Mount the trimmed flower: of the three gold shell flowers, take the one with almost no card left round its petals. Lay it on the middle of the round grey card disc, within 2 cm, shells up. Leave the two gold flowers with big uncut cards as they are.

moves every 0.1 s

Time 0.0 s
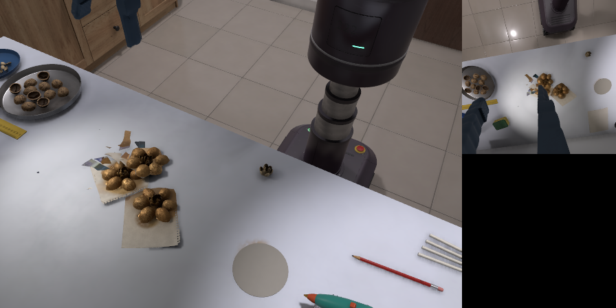C549 R451601420500600500587500451116e500505448

R501498500
R502503498499501500500
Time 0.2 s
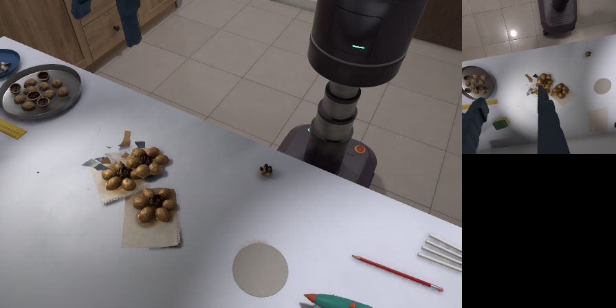C549 R451601420500600500587500451116e500505448

R504509495498502500500
R506518490497503500500
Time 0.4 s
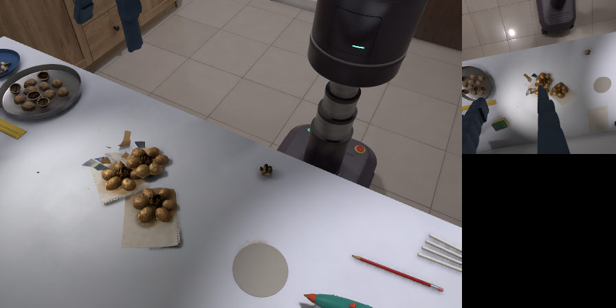C549 R451603419500600498586499449116e500506448

R508528484497504500500
R509536480496504500500
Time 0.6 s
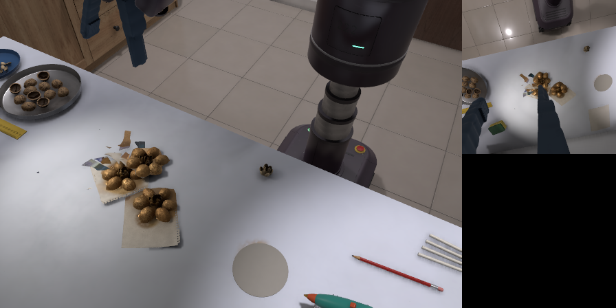C549 R453612414501600496584497446116e500510446

R509541477495504501500
R509543478495505501500
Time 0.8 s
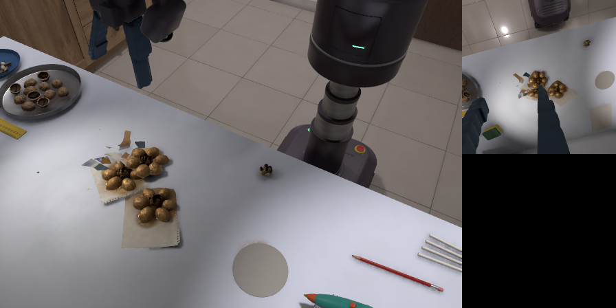C549 R455621409501600493583495444116e499515444

R509545477494506501500
R509547478494506501500
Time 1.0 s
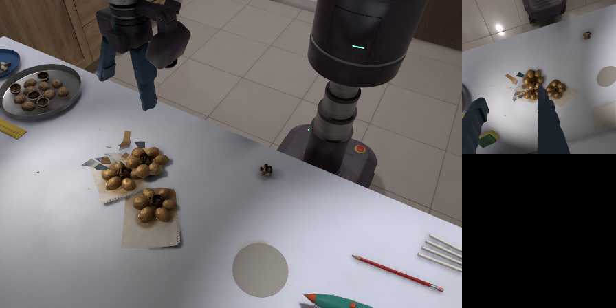C549 R457632404501599489580493440116e499522441

R509547479494505501500
R506545480494505501500
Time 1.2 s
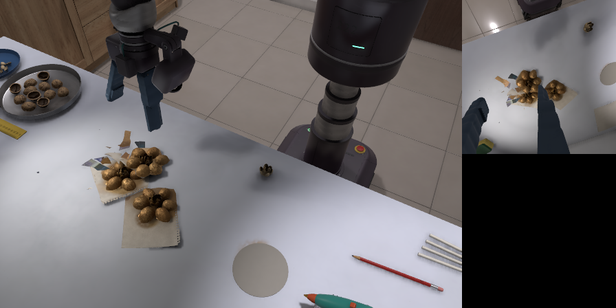C549 R458643400501599486578491438116e499530439

R505543483495505501500
R503539487495504502500
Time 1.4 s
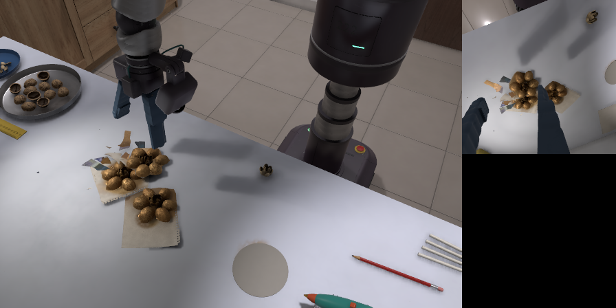C549 R459653396500599483575489435116e498538436

R502530491495503502500
R500521495496503501500
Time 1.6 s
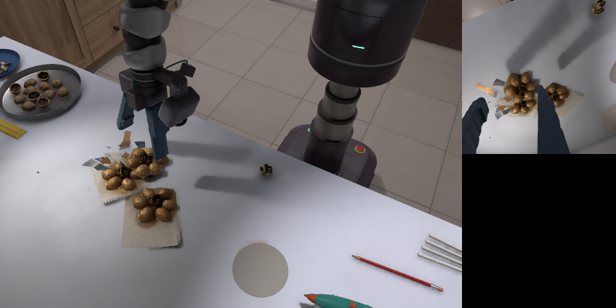C549 R459660395499598480574487434116e498544436

R500514498
R500506499
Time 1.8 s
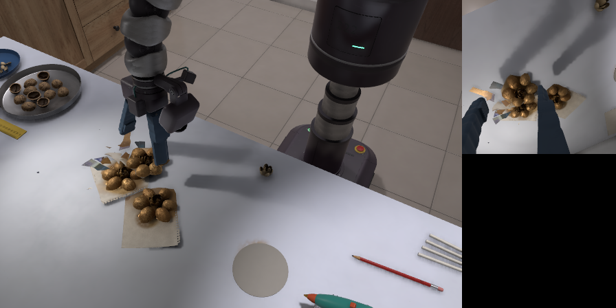C549 R459663394499598479573486433116e498547435

hold
hold
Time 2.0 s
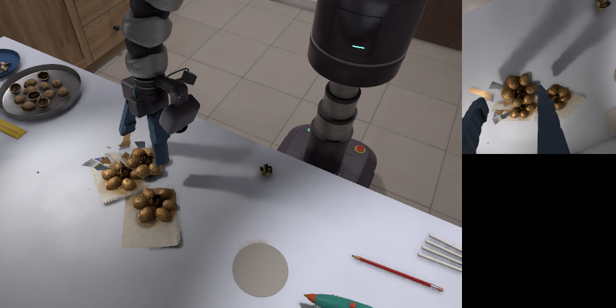C549 R459663394499598479573487433116e498547435

hold
hold
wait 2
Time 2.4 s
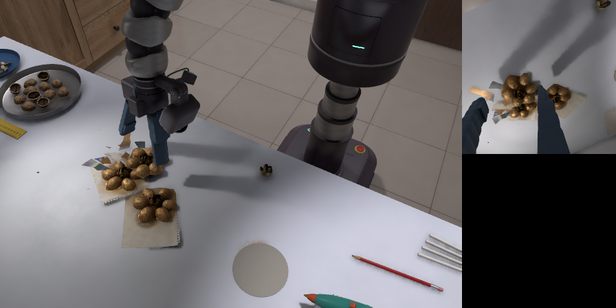C549 R459663394499598479573487433116e498547436

R501496500
hold
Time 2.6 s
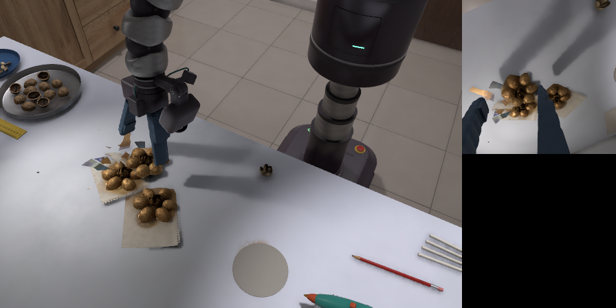C549 R459662394499598479573487433116e498547436

hold
R502498501
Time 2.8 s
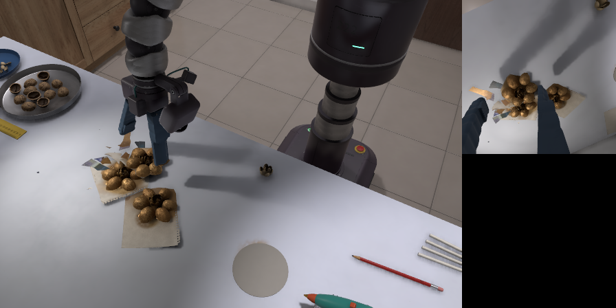C549 R459662394499598479573487433116e498547436

hold
R501499500
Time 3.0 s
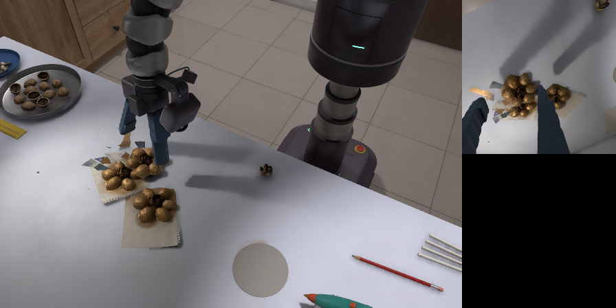C549 R459662394499598479573487433116e498546436

R501507498
R502515496499500501500
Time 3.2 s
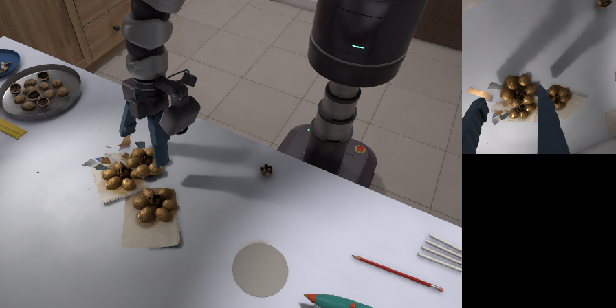C549 R459665394499598479573486433116e498548435

R501518496
R501517499
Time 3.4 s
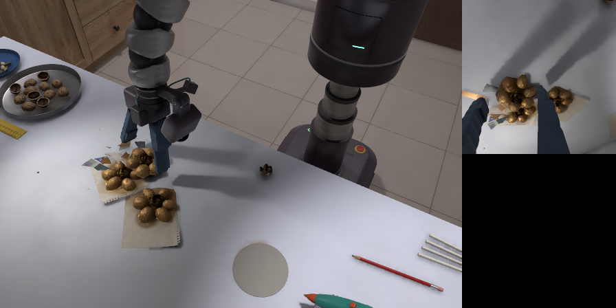C549 R459669393498598478573487434116e498552434

R500514500
R500510501500500500494
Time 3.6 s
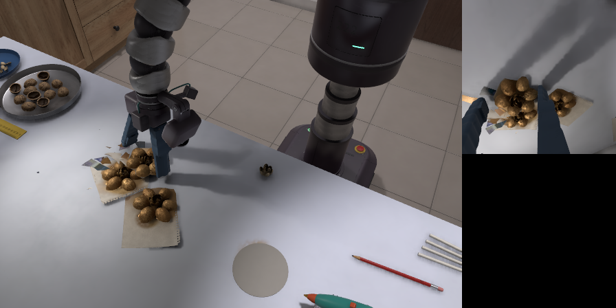C549 R459672393498598478573487433116e497556434

R500505501
R501502501
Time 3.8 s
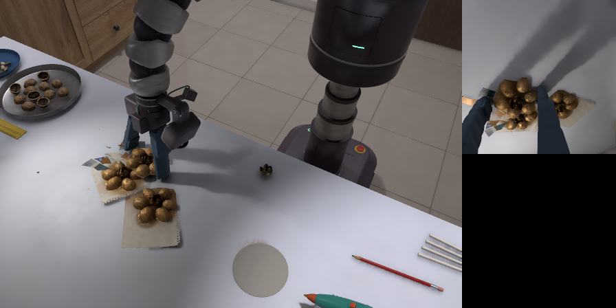C549 R459674393499598479573486434110e497557434

hold
hold
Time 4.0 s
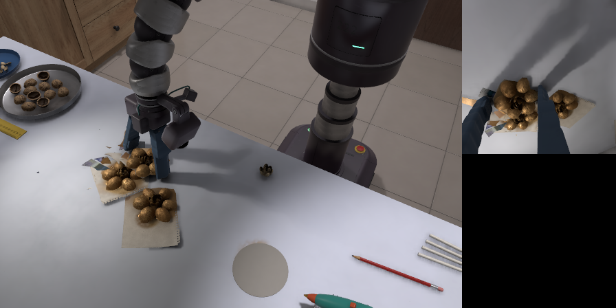C549 R459674393498598478573486434110e497557434

R501499500500500501486
hold
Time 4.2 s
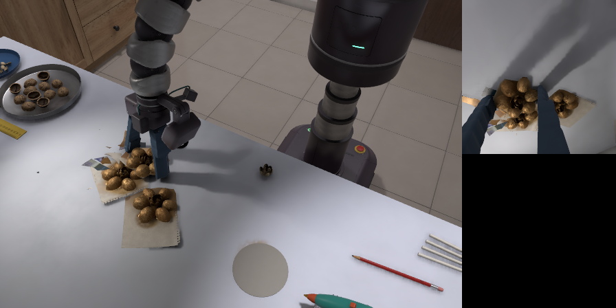C549 R458674393497598479574487433101e497557434

hold
hold
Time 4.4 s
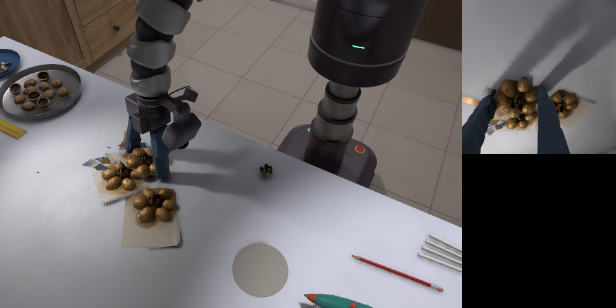C549 R458674393497598479574488433101e498557434

R502500501500500499494
hold
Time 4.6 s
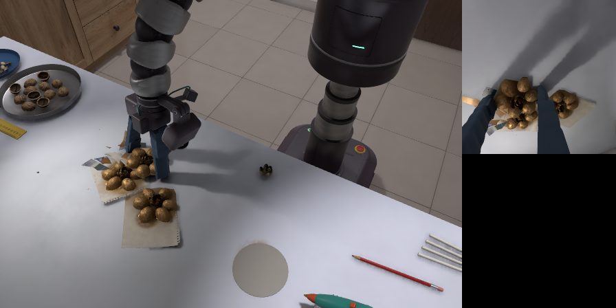C549 R458674393498598479573488433101e498557434

hold
R502495501
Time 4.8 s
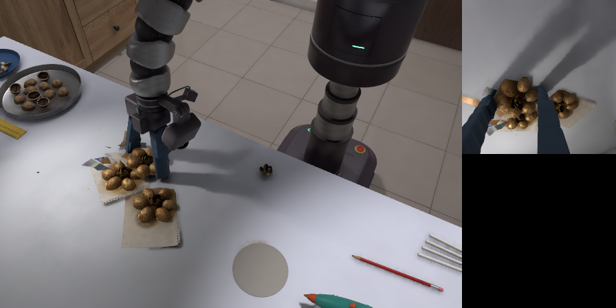C549 R459674393498598479574488433101e498557434

R503490501
R505484498
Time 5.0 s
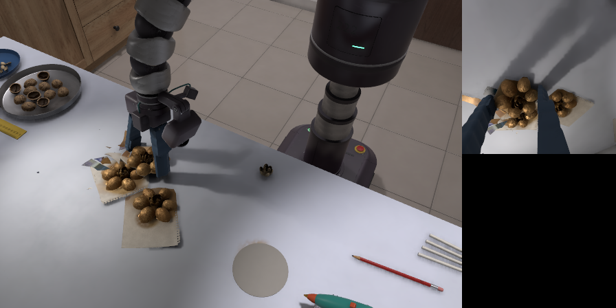C549 R459672393498598479573487433101e497556434

R509480494
R518478485
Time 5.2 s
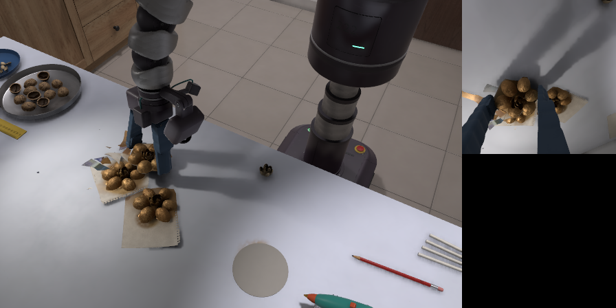C549 R461667391498598478573487433101e499551434

R526479476
R532483470
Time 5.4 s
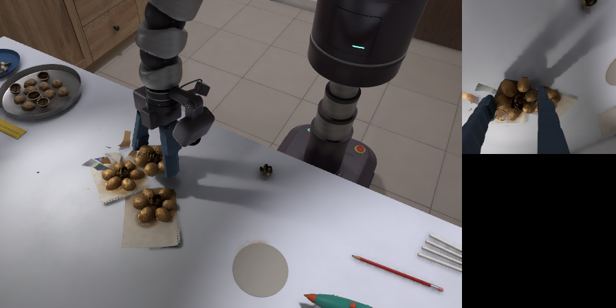C549 R468663385498598479573487433101e502547430

R535486467
R535490467500500499500
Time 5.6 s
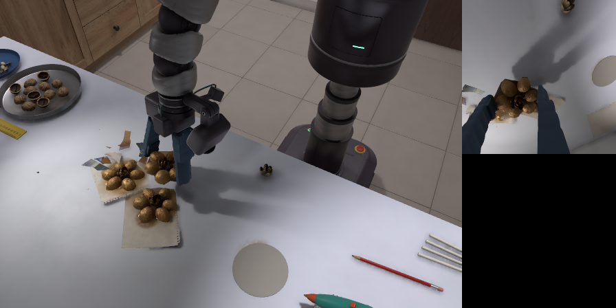C549 R475661378498598479573487433101e507544425

R535491465
R534493465500500499500
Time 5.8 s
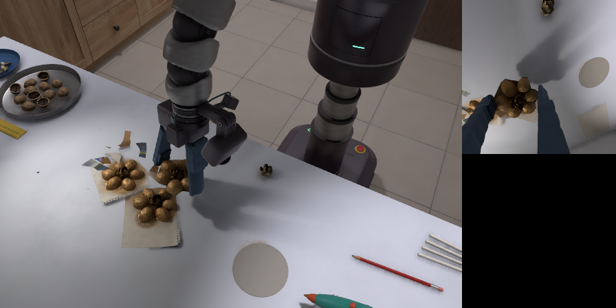C549 R483660370499598480573487433101e512543420

R536494465
R536496465500499499500
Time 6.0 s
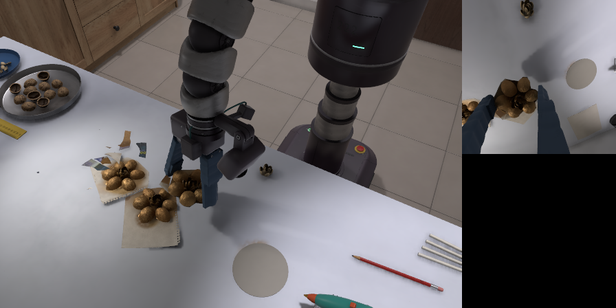C549 R491659362499598480573487433101e518542414

R536497465
R536499465500500499500
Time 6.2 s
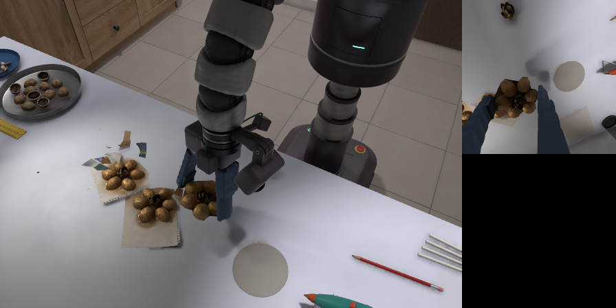C549 R498659354500598481573487433101e523544409

R536499465
R535499464499500499500
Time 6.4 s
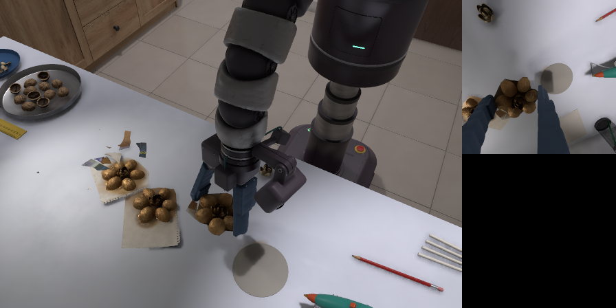C549 R504659348500598481573487433101e529546404

R535501466
R534505467
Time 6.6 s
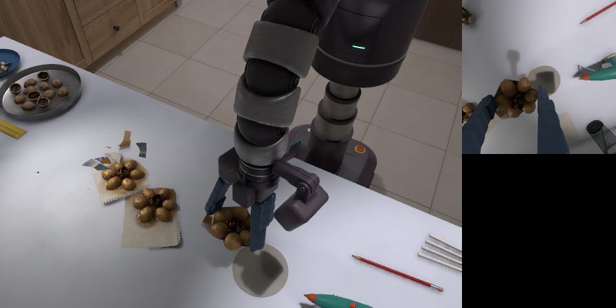C549 R514660339501598481573487433101e534549399

R531507469
R527507473499500500500
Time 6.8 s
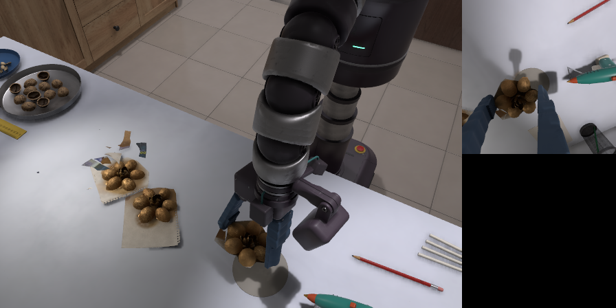C549 R520661332501598482573487433101e539554395

R521510480500500499500
R513509487
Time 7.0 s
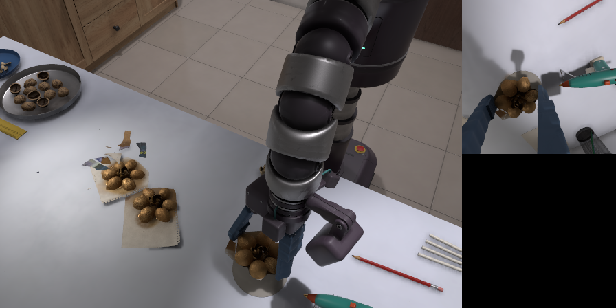C549 R524664328502598482573487433101e543560392

R507508494
R503503498
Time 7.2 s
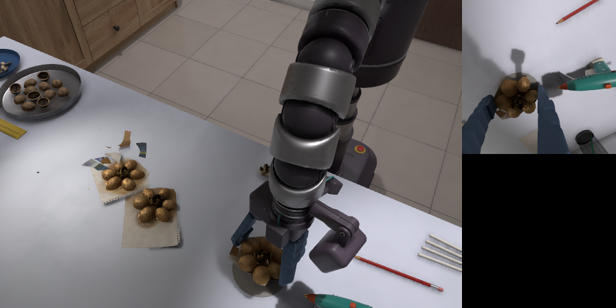C549 R526666327502598482573486433101e544564392

hold
hold
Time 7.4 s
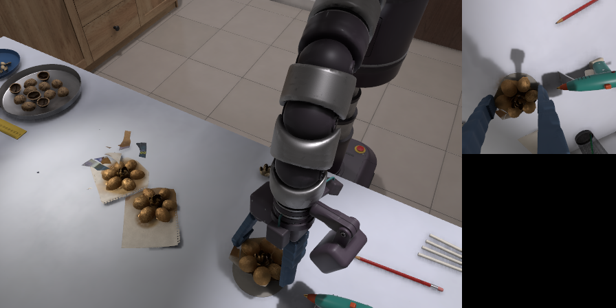C549 R526666327502598481573486433101e544564392

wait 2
R500498501
hold
R499498501
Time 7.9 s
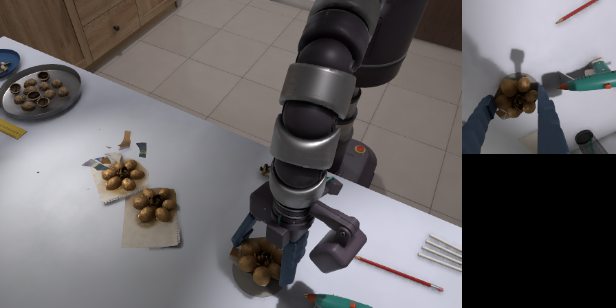C549 R526666327502598481573486433101e544564392

hold
hold
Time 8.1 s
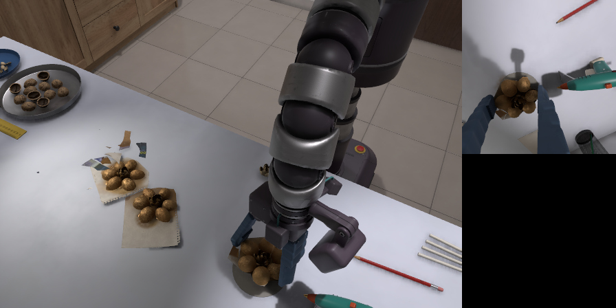C549 R525666327502598481573486433101e544564392

hold
R500506500
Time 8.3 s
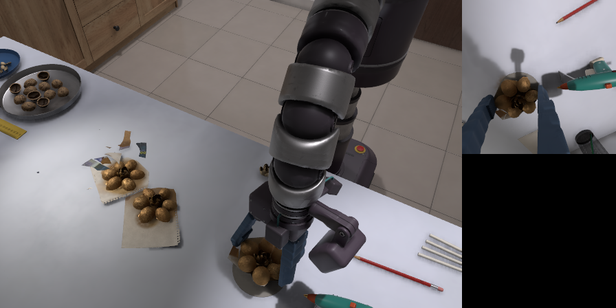C549 R525666327502598481573486433101e544564392

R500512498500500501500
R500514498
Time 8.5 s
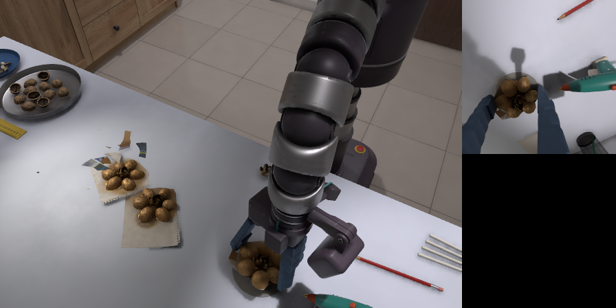C549 R525669326501598481573486433101e544569391

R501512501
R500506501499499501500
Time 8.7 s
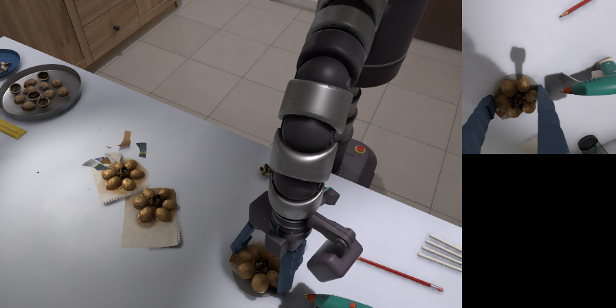C549 R525672326501598481573487433101e545573392

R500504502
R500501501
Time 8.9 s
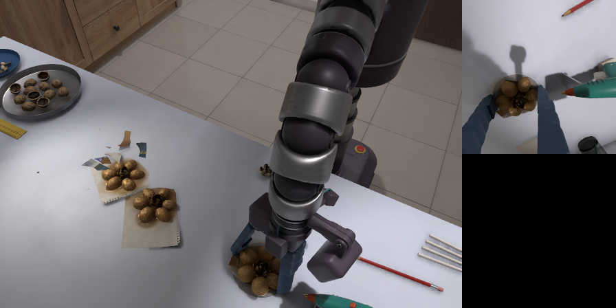C549 R525673326501598481574487434100e545573392

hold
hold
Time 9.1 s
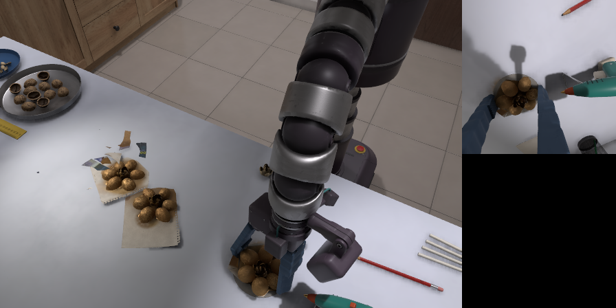C549 R525673326500598481574487434099e545574392

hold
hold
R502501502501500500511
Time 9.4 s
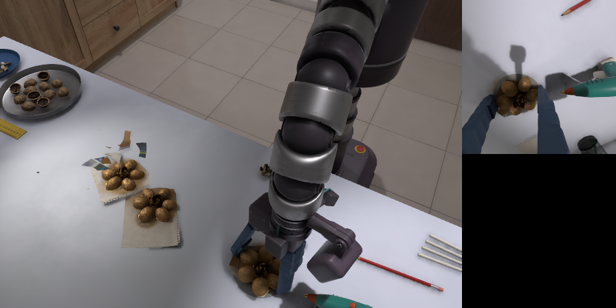C549 R525673326501598481574487434099e545574392

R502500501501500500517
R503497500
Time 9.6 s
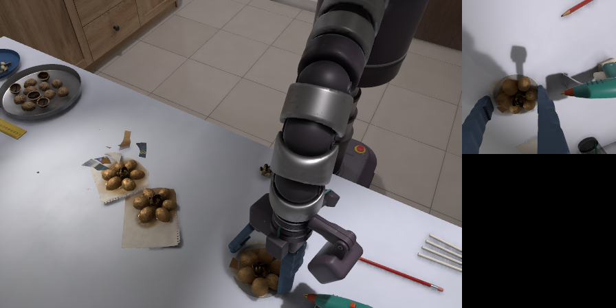C549 R525674326501598482574487434115e545576392

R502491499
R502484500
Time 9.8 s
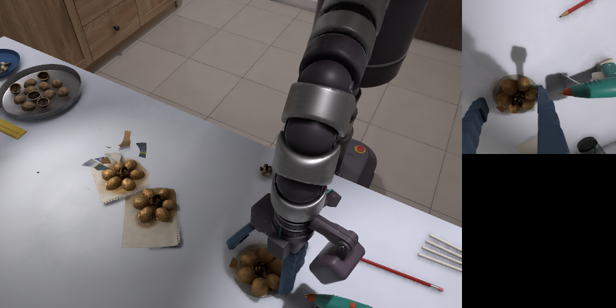C549 R526672325501598482574487434116e545574391

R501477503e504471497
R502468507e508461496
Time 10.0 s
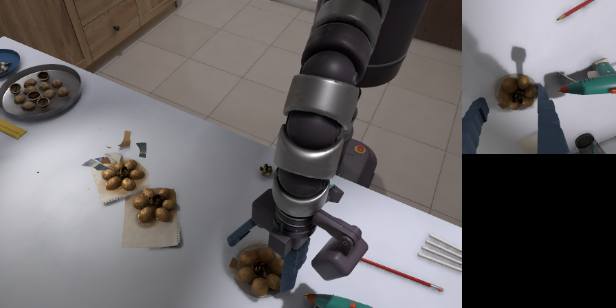C549 R526668325500598481574487434116e546567391

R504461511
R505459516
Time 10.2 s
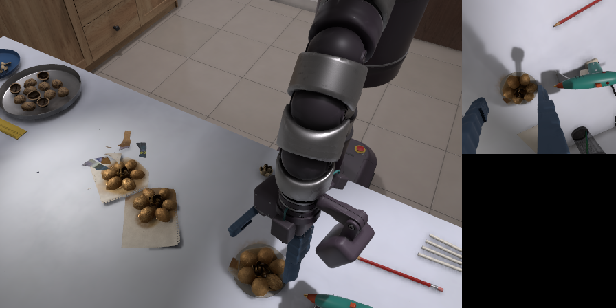C549 R527660328500598481574486434116e547555391

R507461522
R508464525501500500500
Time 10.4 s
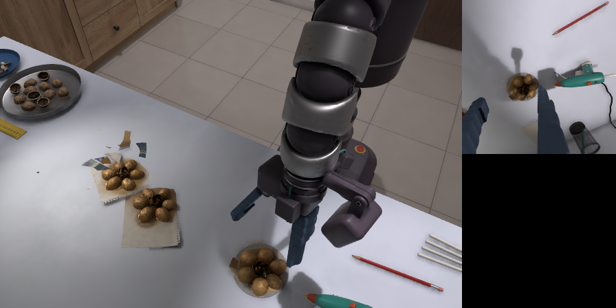C549 R528652332500598480574486434116e548543393

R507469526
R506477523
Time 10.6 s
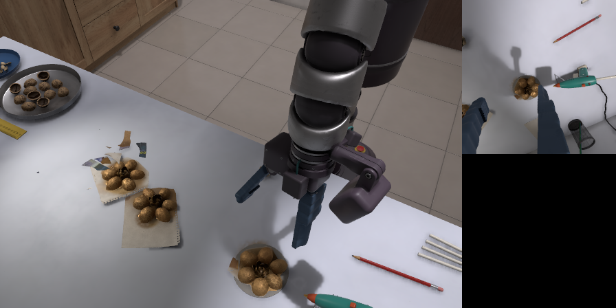C549 R530645338500598480574486434116e549532397

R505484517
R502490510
